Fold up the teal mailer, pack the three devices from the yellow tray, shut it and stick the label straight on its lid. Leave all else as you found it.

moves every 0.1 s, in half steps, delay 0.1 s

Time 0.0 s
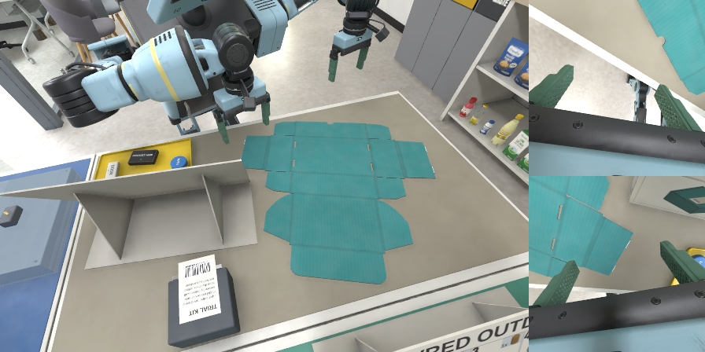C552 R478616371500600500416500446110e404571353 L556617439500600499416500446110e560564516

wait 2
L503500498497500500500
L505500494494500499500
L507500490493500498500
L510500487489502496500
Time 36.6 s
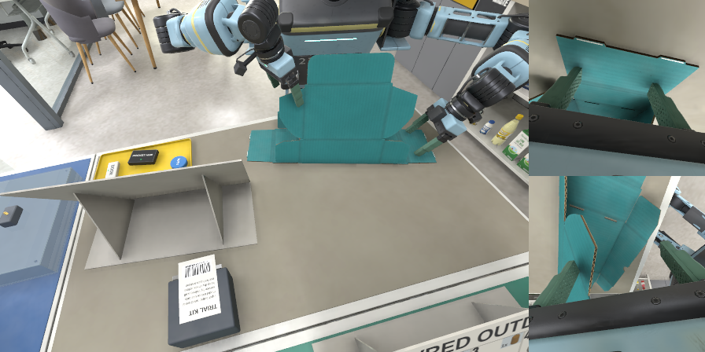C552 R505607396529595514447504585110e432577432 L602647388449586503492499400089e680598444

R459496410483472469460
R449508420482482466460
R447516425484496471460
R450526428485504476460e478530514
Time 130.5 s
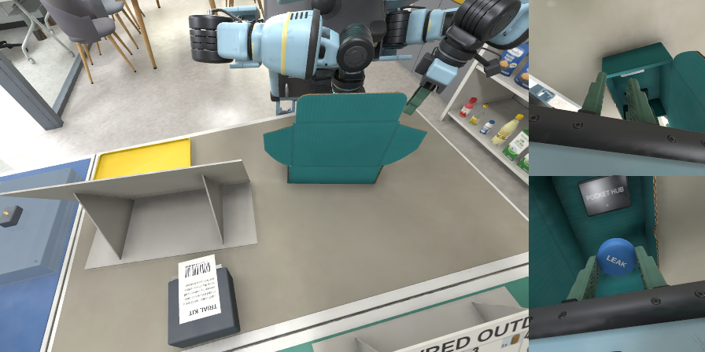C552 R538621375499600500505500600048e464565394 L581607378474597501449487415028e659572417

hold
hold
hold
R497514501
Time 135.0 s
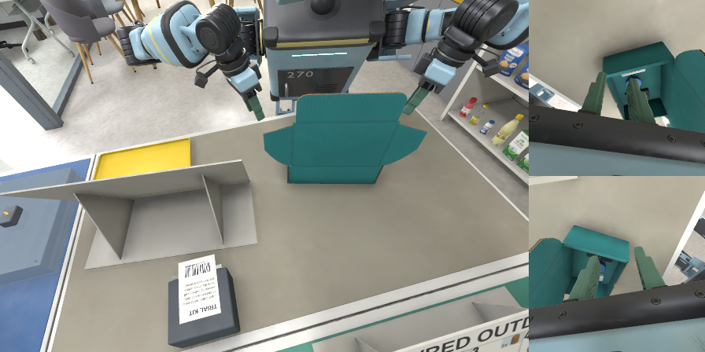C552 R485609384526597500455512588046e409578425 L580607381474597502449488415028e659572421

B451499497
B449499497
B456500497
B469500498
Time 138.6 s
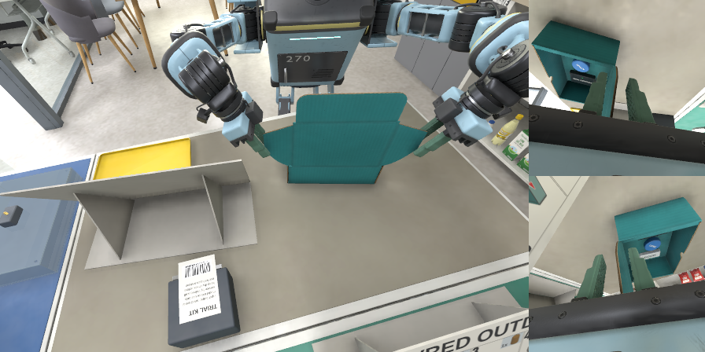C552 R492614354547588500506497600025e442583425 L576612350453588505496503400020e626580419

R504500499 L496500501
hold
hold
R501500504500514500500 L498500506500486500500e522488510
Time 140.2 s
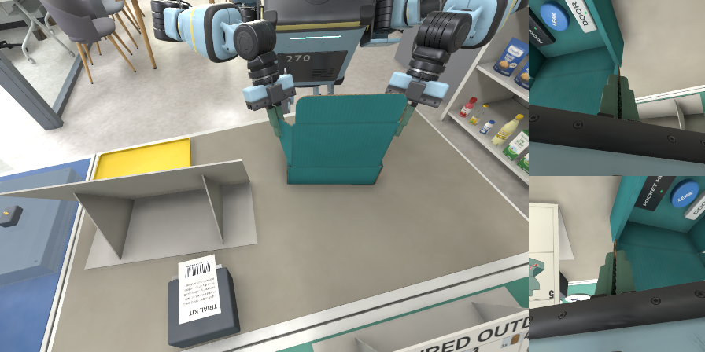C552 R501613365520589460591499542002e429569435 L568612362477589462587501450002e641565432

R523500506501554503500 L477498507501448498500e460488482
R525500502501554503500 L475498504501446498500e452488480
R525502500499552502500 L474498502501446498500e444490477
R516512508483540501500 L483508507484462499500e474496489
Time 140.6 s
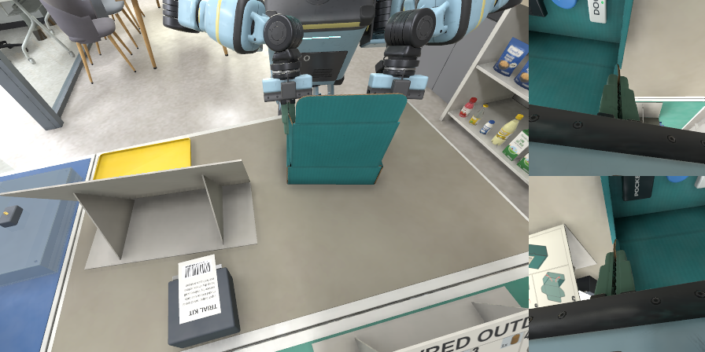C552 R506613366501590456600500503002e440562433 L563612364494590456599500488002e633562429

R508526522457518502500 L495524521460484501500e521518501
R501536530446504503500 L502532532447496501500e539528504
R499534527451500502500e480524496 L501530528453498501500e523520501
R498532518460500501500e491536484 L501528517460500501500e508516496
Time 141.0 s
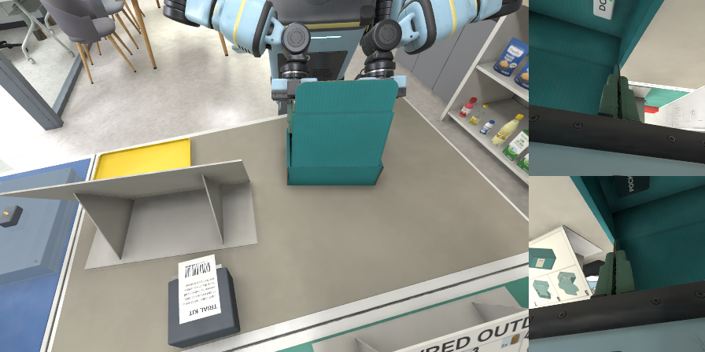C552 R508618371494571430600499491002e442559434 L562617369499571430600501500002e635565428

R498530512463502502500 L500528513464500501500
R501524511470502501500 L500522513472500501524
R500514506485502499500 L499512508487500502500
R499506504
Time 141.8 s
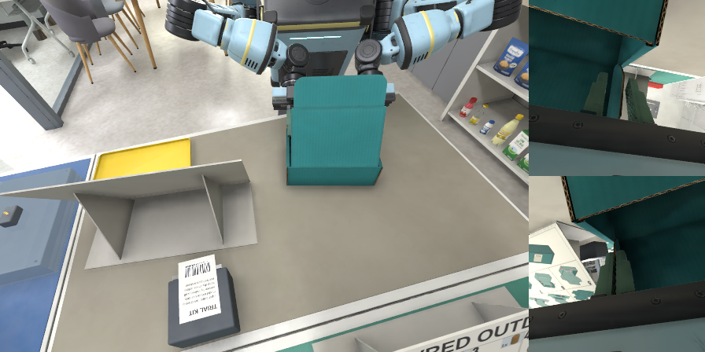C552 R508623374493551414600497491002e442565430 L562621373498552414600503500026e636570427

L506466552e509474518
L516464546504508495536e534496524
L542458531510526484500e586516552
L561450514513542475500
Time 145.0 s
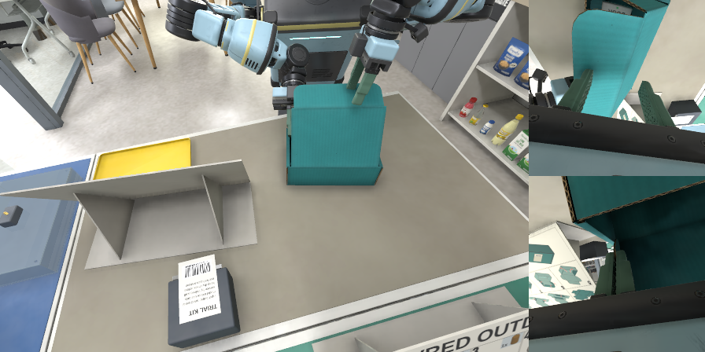C552 R508623374493551414600498491002e442565430 L543593375478597491495490401062e615564421

L500546500513500498500
L500542494513500498500
L499538489515500499500
L499536485515500499495
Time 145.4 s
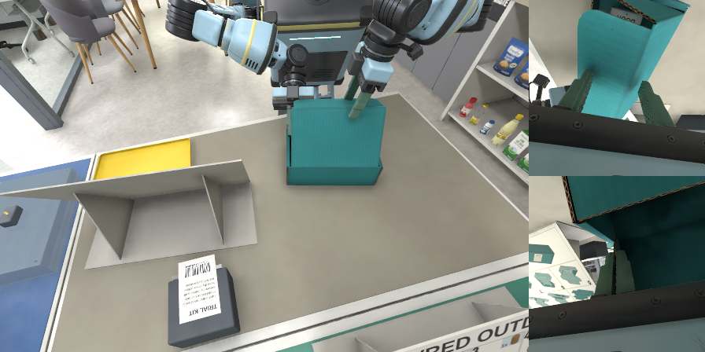C552 R508623374493550414600498491002e442565430 L543601375479598501495500400062e614569419

L497532482511500499500
L498530480504500499490
L498528480494500500493
L499528485487500500490
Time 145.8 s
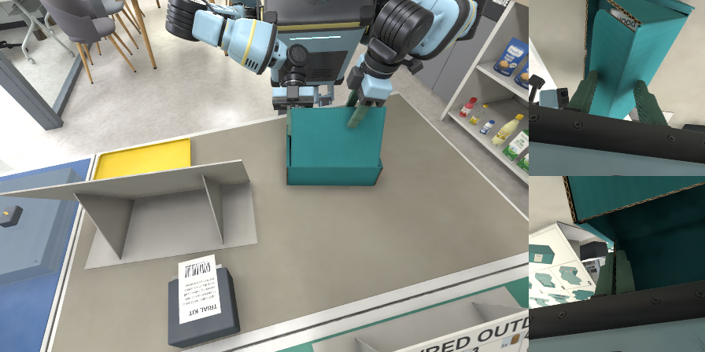C552 R508623374493551414600498491002e442565430 L543606371479598507495506400048e610572417

L500520487489500501500
R500500500501500498524 L500512494
hold
hold
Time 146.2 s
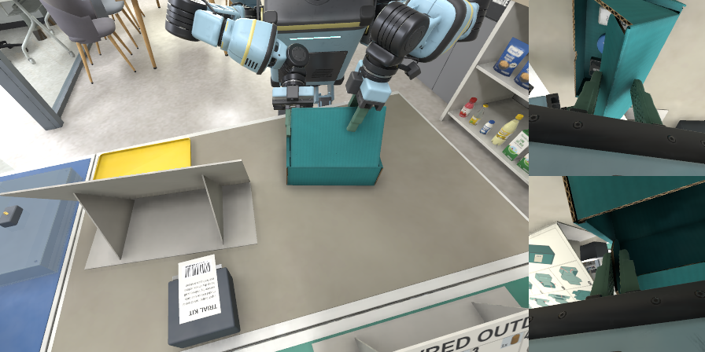C552 R508623374493551414600497491016e442565430 L543608369479598501495500400040e612573417

R501502498
R500500500
R501490517
R500478538e496476513
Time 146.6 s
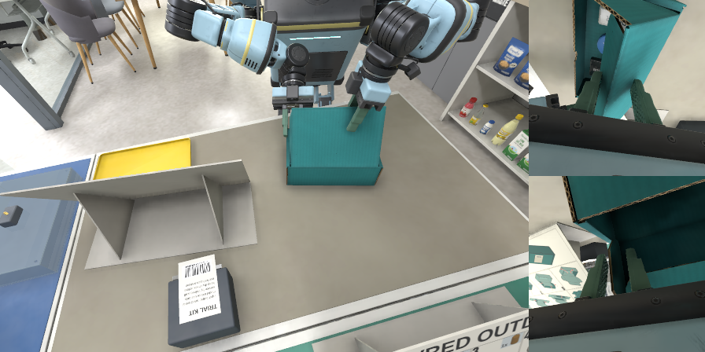C552 R508622376494551414600497491026e441565431 L543608369479598501495500400039e612573417

R500470551e495476515
R497468552501498503500e484496509
R478474539509482509500e439516524
R458482524518458521500e394526551 L501508498500500500500
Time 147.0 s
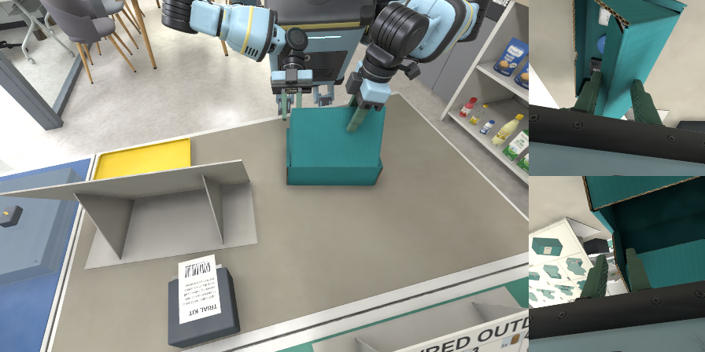C552 R507616386497554416600500496026e435563435 L543608369479598501495500400039e612573417

R444486515523446527500 L501514504492500499500
R444484515523444527500 L500520513483500501500
R450480511523444525500 L501526517478500501500
R454480506521448524500 L502528520478500501500
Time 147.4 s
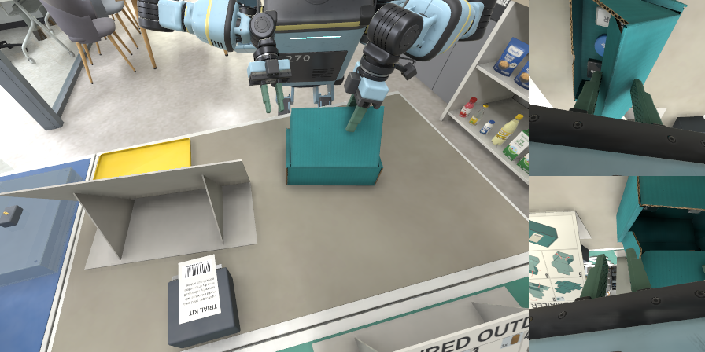C552 R495612389517569429591516538026e413567451 L543611372478597490495488401040e618573418

R456480500520450523500 L503530518478500501500
R460478495520450523500e473524523 L501532515478500501500
R460476489521450524500e486536497 L501534515479500499500
R457474484523448525500e500532481 L501536515481500500500
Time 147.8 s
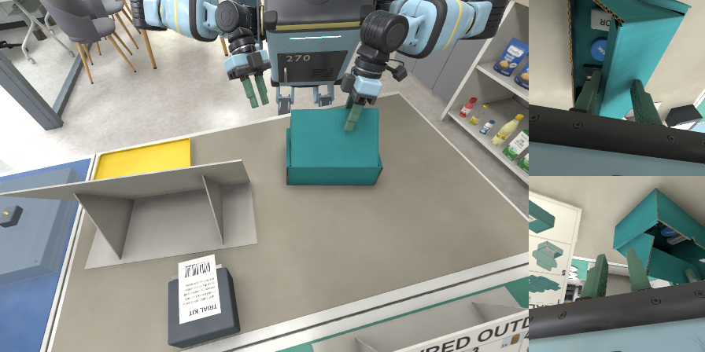C552 R487608389526580446571522567026e407570458 L543616375478594475496473404040e624574420

R456470481523444525500e513512475 L501536511485500501500e519502506
R458470480523442527500 L499536508487500500500
R462472481521448526500 L499534508492500499520
R477484488514468515500 L501526515511496499500
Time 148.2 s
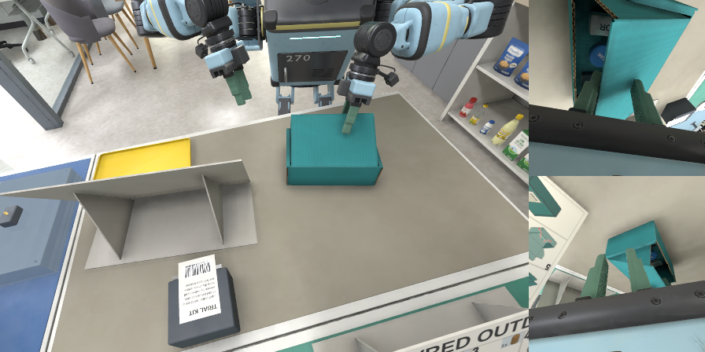C552 R477601385527592472533518593026e409573452 L543621378478590462496460408041e629574422

L501516522532494500500
L501508523540498499500
L501514528545502498497
R500500500 L501522523542504499500
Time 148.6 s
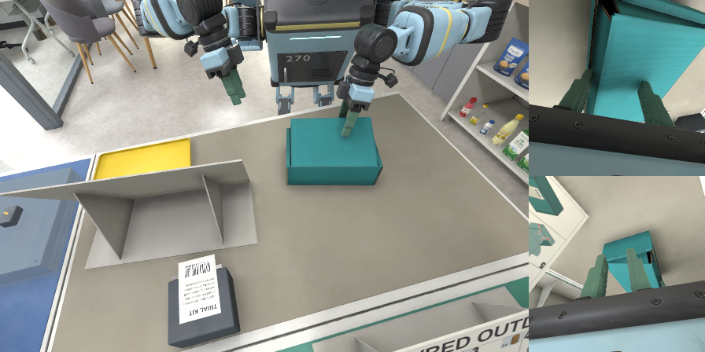C552 R475600384525594479524515596026e412572449 L543624382479596481497480402060e628576420

L499524515534504499500
L499522508520502498500
L499518504
L501518504
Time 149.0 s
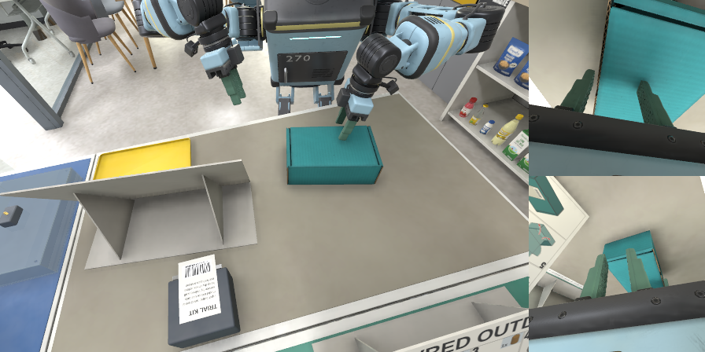C552 R475600384525594478524515596026e412572450 L543629384479598500496499400058e624580418

L501518503
hold
hold
hold
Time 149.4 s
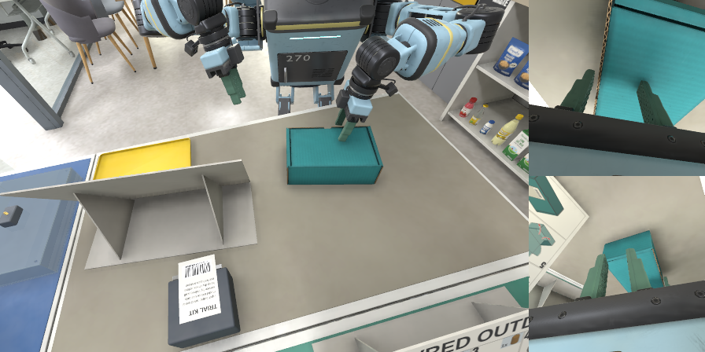C552 R475600384525594478524515596026e412572450 L543629385479598499496498400058e625581418

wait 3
R499502496499500502500
hold
R501500498
hold
hold
L499492502
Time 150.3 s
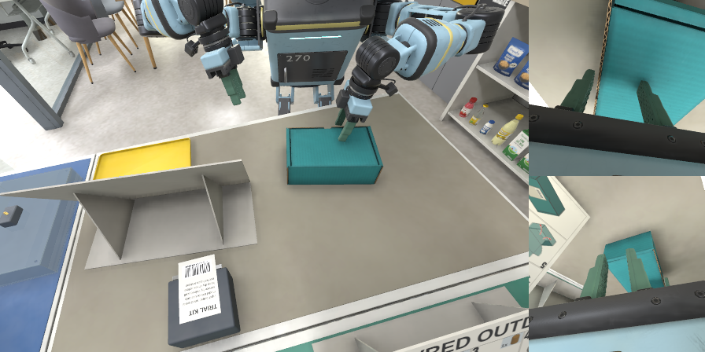C552 R475600384524594478524516596026e412571449 L543629385479598499496498400058e625581418

L500464500
L500454500502500501503
L499474502502500501503
L500494500
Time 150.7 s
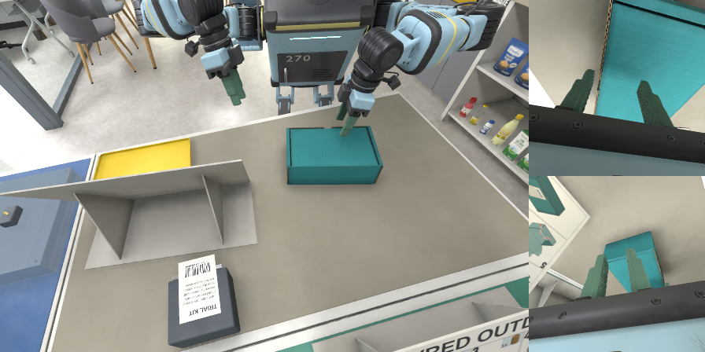C552 R475600384524594478524516596026e412571449 L543624385479598500496499400061e624578418

hold
hold
hold
hold
hold
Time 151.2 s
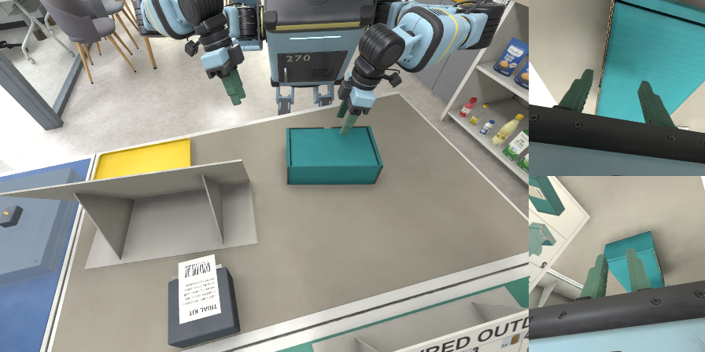C552 R475600384524594478524516596026e412571449 L543623385479598501496500400061e624578418

L498502499
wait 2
L501500498
R500494500e500510494 L501494498
R500478500e501518485 L500478500e497506497
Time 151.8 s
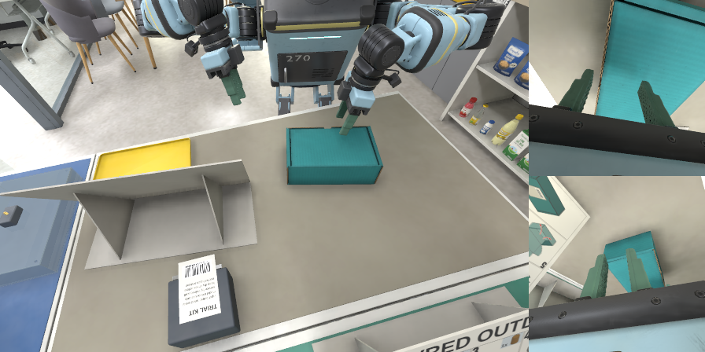C552 R475600384524594478524516596026e412572449 L543623385479598501496500400061e623578418

R499462502e504514480 L499460502498500499500e496508494
R502450501498500499500e509504480 L500450500e493498496
R502446501e513496481 L500446500e490488499
R500458500e511492485 L500458500e492488499
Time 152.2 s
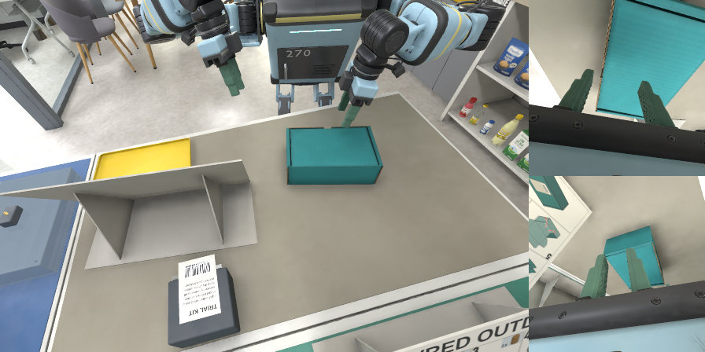C552 R475590384525594477524517596026e414573445 L543613385479598500496499400061e622577418

R500466500502500501500e511490487 L500466500e494488500
R499476497e509494491 L500476500e493492502
R499494497502500501500e508508490 L500494500502500501500e496504501
Re504512493 Le496510499
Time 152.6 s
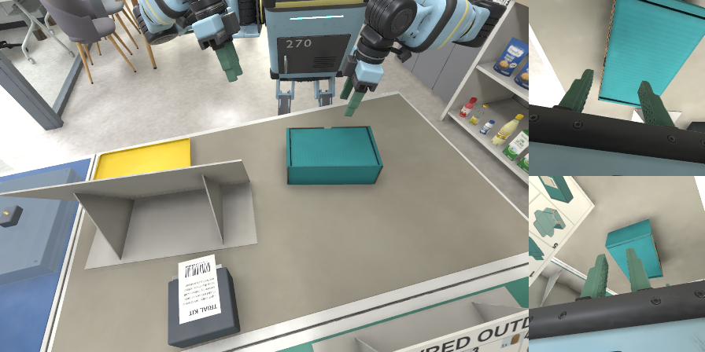C552 R475583384525594478524516596026e416572442 L543606385479598500496499400061e621576418

hold
hold
hold
hold
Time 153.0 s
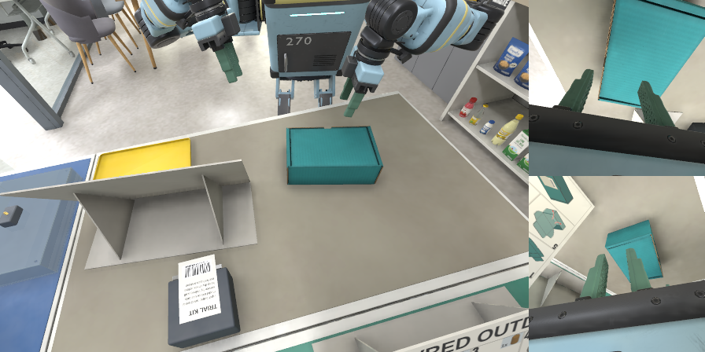C552 R475584384524594478524516596026e416574442 L543607384479598501496500400061e621577418

B503497501
B508492503
B513486504
B518481506
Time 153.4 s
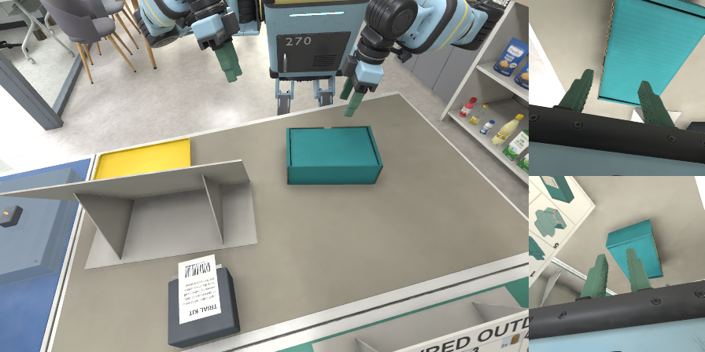C552 R475583383524594478524516596026e415573440 L543607384479598501496500400061e619577416

B523477507
B527473509
B530469510
B532467511
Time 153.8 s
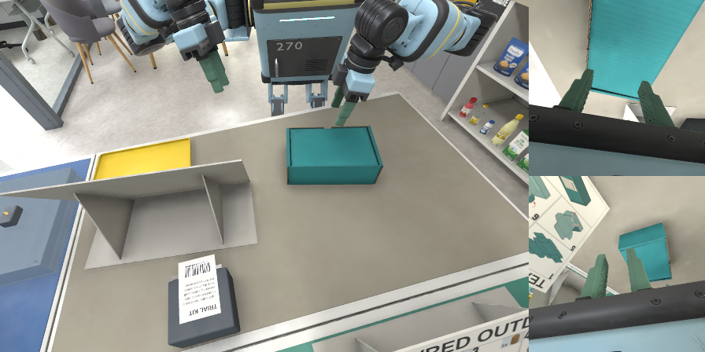C552 R467584372525594479522516596026e407573428 L535607374479598500498500400061e611577409

B533465511
B534465511
B534465511
B533466511
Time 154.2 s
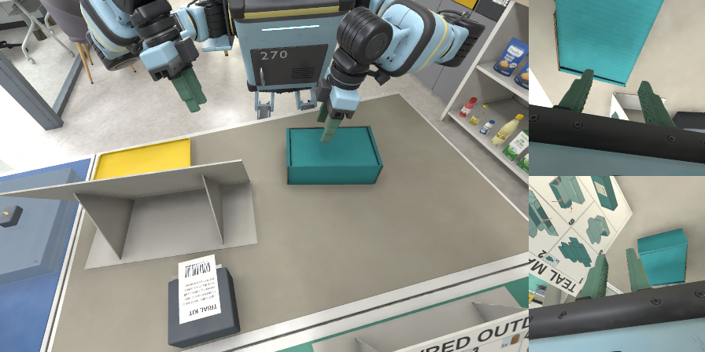C552 R456584356526594480518516597026e394573410 L524607360479598500502500400061e599577398

B531468511
B528471510
B524475508
B520479506
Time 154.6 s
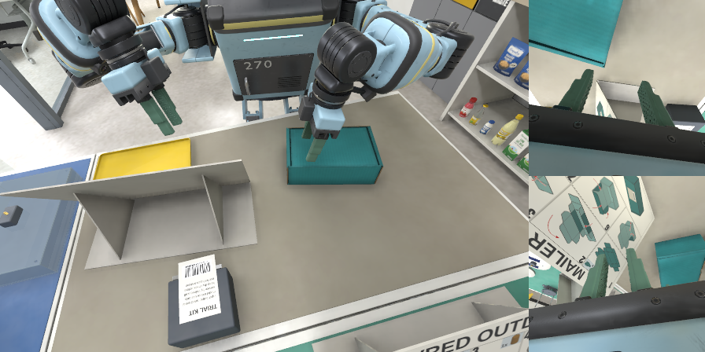C552 R446584338526594481515516598026e381573389 L513607345479598499505500400061e587577385

B516483505
B511489504
B505495502
hold
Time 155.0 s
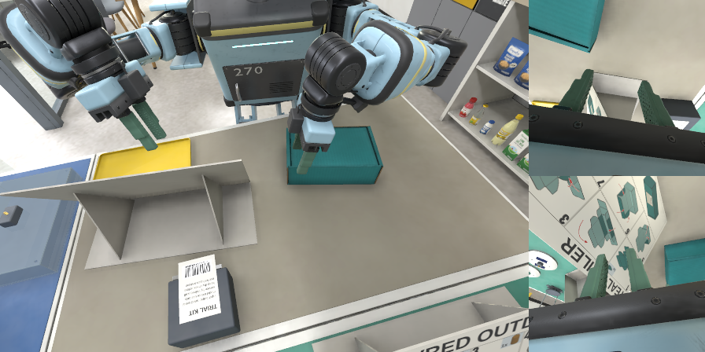C552 R441584331527594481514516598026e377573383 L509607339479598499506500400061e583577381

hold
hold
hold
hold
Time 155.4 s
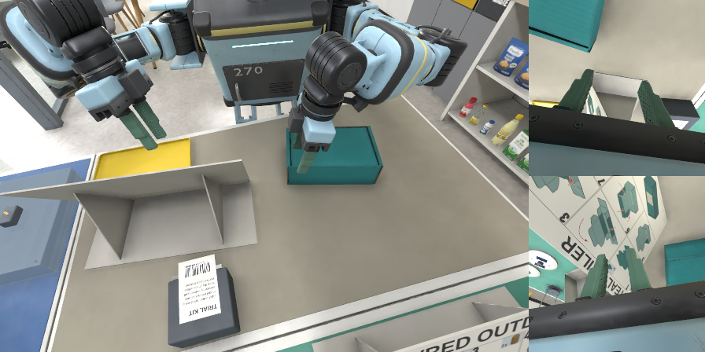C552 R442584331527594481513516598026e377573383 L509607340479598499507500400061e583577381

hold
hold
L490502469478506519485
L478504437457512535500
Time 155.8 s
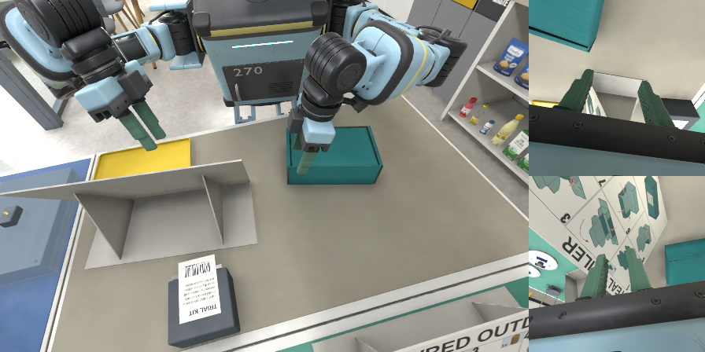C552 R442584331527594481513516598026e377573383 L508607337474596493505494400058e584578381

L477504426449514543500
L474498427449514545500
L472492428449514545500
L469484429449514545500
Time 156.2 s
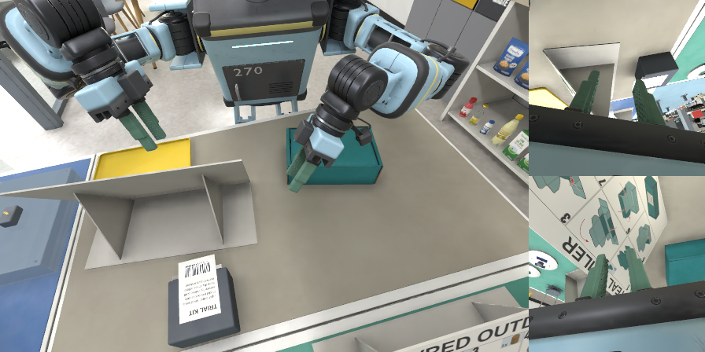C552 R442584331527594481513516598026e377573383 L504607323447579468502463407046e591587384

L459472426449514543500
L451458425450514541500
L444446426450514541500
L447444434456512539500
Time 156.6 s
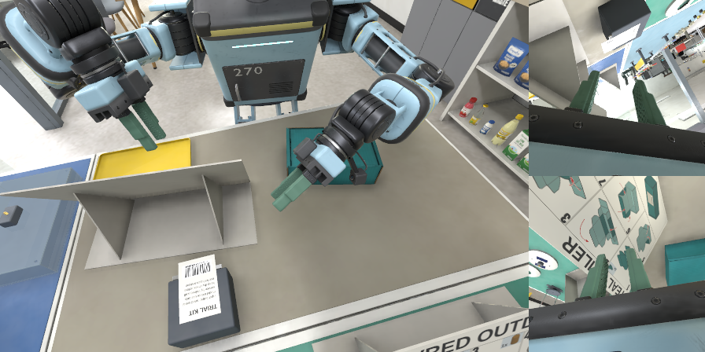C552 R442584331527594481513516598026e377573383 L493598305421538452510430429046e587602385

L468464459471506524500
hold
L501498498
hold
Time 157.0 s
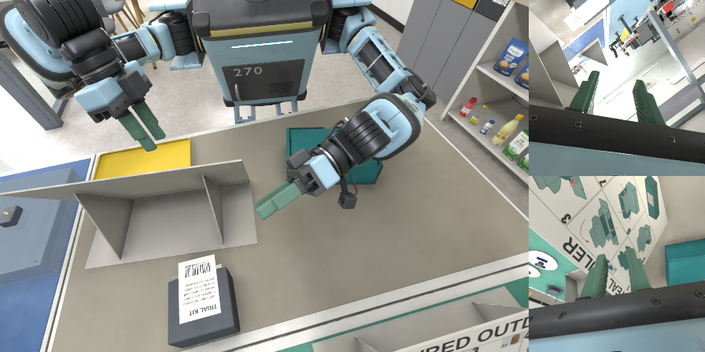C552 R442584331527594481513516598026e377573383 L489593300416523450516423438046e582606383

hold
L498500499e512474497
Le523452497
Le523446497
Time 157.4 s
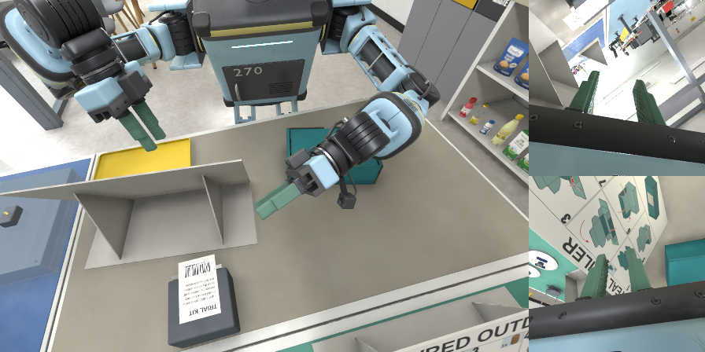C552 R442584331527594481513516598026e377573383 L488593300416523450516423438046e583604383

Le519446498
Le514448498
L500498500e513450501
Le505454498
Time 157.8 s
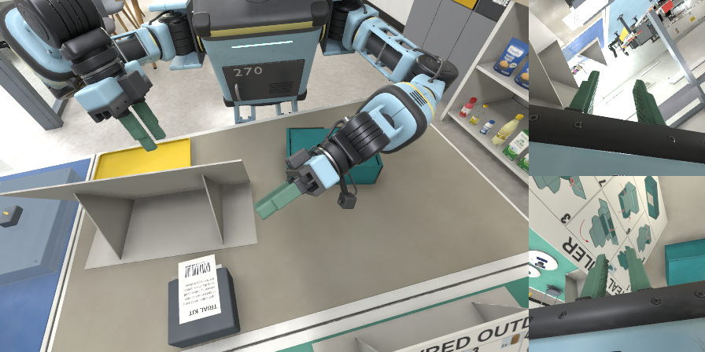C552 R442584331527594481513516598026e377573383 L489593300417523450516423438046e587592383

Le504458500
Le504462502
Le500464500
Le501468503
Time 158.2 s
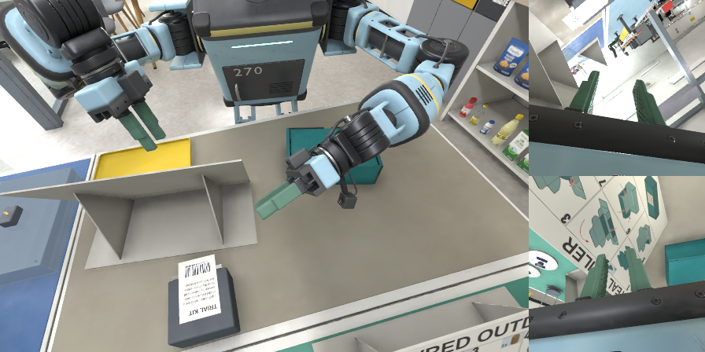C552 R442584331527594481513516598026e377573383 L489593300417523450516423438046e588581383

Le499472502
Le497472501
Le497476501
Le496476500
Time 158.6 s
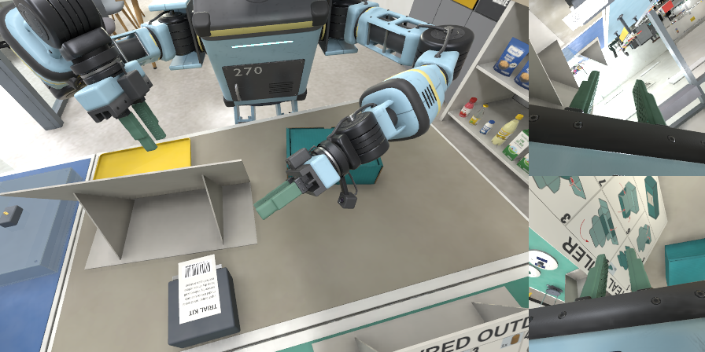C552 R442584331527594481513516598026e377573383 L489593300417523450516423438046e588575383

Le496480500
Le496482500
Le496482500
Le496482500
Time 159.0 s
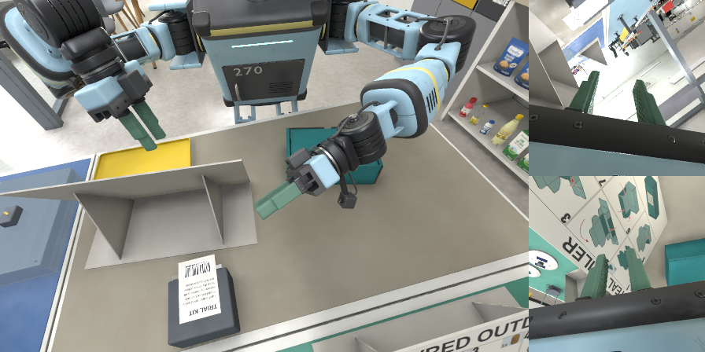C552 R442584331527594481513516598026e377573383 L489593300417523450516423438046e587571383

Le496482500
Le497482501
hold
hold
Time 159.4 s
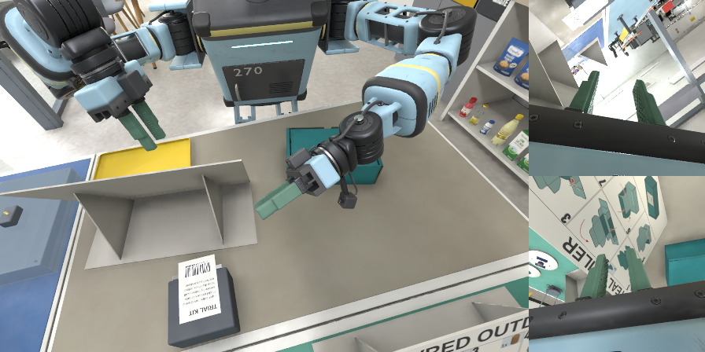C552 R442584331527594481513516598026e377573383 L489593300417523450516423438046e586569383

L500500500
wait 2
L490534498
L478570494
L472586494
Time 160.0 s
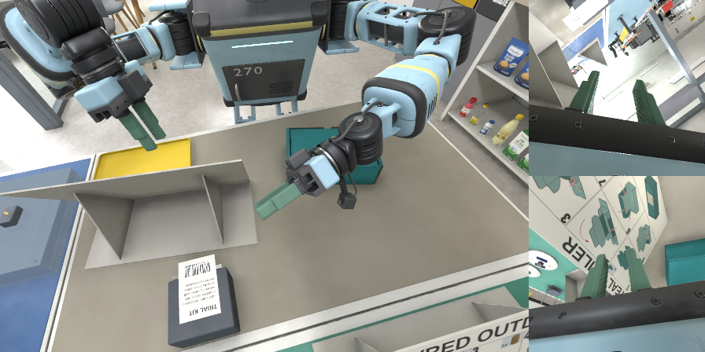C552 R442584331527594481513516598026e377573383 L487598299417523450516423438046e585574382

L474582495
L469582495e472564489
L463578494
L455574493
